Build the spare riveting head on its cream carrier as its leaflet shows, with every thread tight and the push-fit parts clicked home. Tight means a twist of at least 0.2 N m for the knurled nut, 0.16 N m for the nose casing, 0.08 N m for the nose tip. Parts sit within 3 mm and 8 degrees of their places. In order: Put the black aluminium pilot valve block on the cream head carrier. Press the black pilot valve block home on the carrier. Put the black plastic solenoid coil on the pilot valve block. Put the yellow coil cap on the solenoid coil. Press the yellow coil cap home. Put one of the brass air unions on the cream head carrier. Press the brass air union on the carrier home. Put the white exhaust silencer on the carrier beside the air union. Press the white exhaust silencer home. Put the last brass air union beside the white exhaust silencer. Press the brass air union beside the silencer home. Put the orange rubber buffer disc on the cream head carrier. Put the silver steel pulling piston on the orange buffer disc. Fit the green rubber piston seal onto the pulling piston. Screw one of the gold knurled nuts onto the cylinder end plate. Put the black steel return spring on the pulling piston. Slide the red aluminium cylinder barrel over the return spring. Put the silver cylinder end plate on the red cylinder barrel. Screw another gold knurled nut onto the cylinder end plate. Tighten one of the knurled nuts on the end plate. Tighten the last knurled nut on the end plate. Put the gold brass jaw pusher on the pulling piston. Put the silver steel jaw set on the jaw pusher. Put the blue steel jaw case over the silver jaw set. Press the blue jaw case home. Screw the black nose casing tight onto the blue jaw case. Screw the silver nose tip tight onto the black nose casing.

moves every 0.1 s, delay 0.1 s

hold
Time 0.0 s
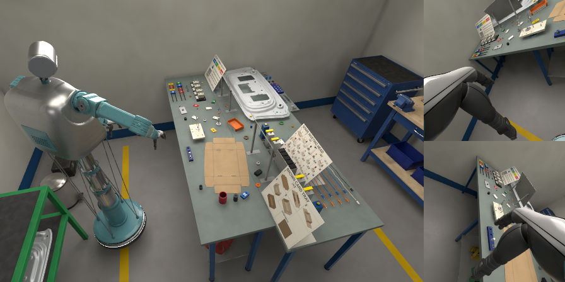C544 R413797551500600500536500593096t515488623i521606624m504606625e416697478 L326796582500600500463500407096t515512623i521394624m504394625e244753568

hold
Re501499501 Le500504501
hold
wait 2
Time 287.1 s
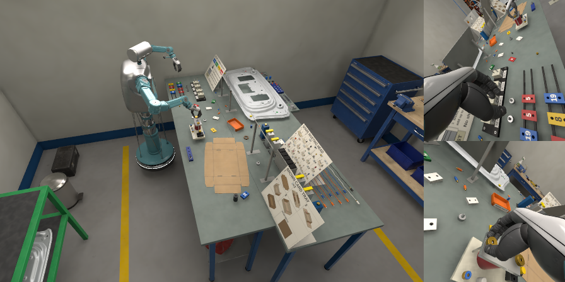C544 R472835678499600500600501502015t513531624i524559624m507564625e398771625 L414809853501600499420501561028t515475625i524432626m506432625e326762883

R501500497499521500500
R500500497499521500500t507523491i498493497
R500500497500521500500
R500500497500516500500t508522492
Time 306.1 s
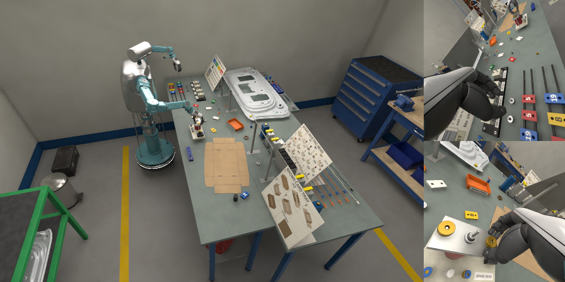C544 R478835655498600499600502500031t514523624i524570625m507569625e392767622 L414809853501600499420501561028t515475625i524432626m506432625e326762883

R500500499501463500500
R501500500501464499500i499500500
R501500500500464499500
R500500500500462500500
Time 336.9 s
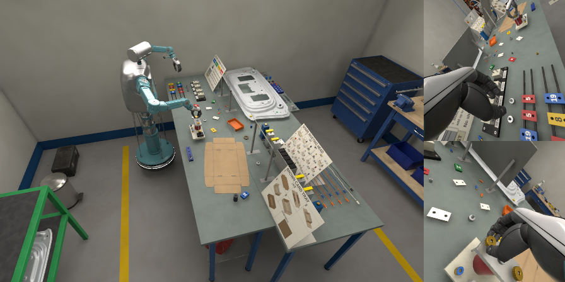C544 R472835677499600500591501542015t510532623i524561624m506562625e395769623 L414809853501600499420501561028t515475625i524432626m506432625e326762883

R500500500500512500500
R500500500500514500500
R500499502500513500500t512525490i497486495m500491496
R500499502500509500500
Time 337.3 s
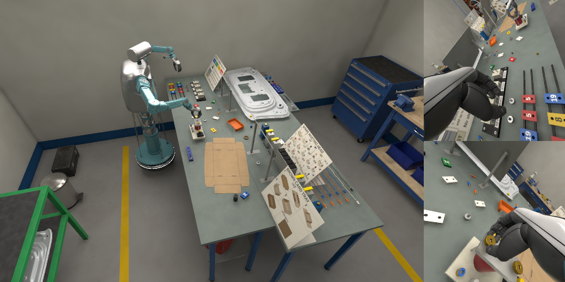C544 R472835676500600500597501524014t510532623i524563625m505559624e395769624 L414809853501600499420501561028t515475625i524432626m506432625e327762883

Rt514524491m501493497
Ri498487496
Rt515523491m500493497
hold
R500500502500503500500t515521493i497488496m500494498
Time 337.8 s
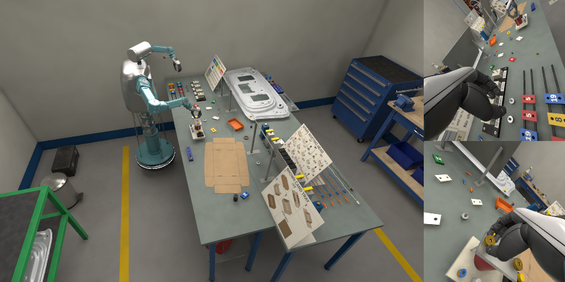C544 R472835676500600500597500523014t511532623i525563625m506559624e395769624 L414809853501600499420501561028t515475625i524432626m506432625e327762883

R500500502500508500500t515520493m500495498
R500500503500512500500t515519493i496489496
R500500503500513500500t514518494m500496498
R500500501500510500500t511518494
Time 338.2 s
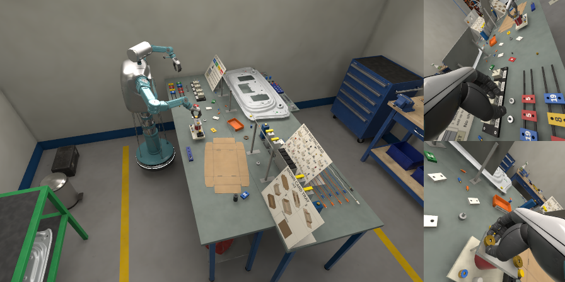C544 R472835677500600500599500511016t518531624i524562625m506561624e396770624 L414809853501600499420501561028t515475625i524432626m506432625e326762883

Rt506523492i498488496m500492497
R500500500500502501500t506526489i498486495m500490495
Rt506528489
Rt505527489
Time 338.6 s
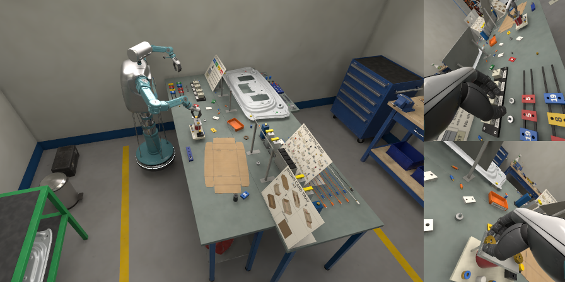C544 R472835677499600500600501505016t519531624i524562625m506561624e397770625 L414809853501600499420501561028t515475625i524432626m506432625e326762883

Rt504521492i497489496m500492497
Rt502507498i499496499m500497499
Rt500499500i500501500m500501500
Rt501499500i500501500
Rt501499500i500502500m500502500
R500495501t501498500i500502500m500502500
R500490501t500495500i500506500m500506500
R498484504500499500500t498494500m500508500
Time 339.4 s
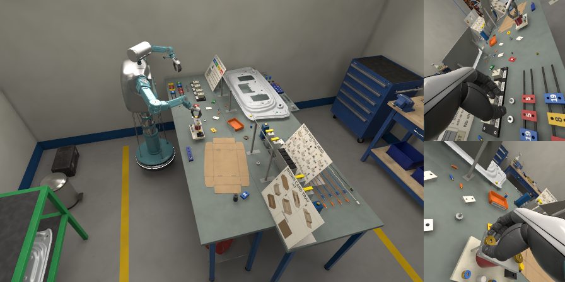C544 R472833677499600500600501505024t519527624i525567625m506565624e397770625 L414809853501600499420501561028t515475625i524432626m506432625e326762883

R495482509500498500500t496502500i499497500m501499501
R490485519500495500500t498509499m500496500
R484493528500492500500t499502500i499499500m500500501
R479504538500489500500t499500500i500499500m500500501
